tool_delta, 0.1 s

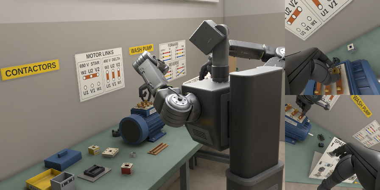R 327 298 1490, 0 100 0, -55 0 84, 81, tips 13 -10 103, 18 89 104, 3 90 105, -11 90 102, -24 88 86. L -7 398 1540, 0 100 0, 97 0 -23, 7, tips 13 -25 104, 13 -53 106, 5 -37 62, -8 -34 56, -18 -33 50. Base. Camera 599, -2 23 97, 100 7 0

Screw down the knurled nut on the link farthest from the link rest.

R500500500500500500500 L500500501500500534493t500496499i501507498m500501500r500500499l500500500
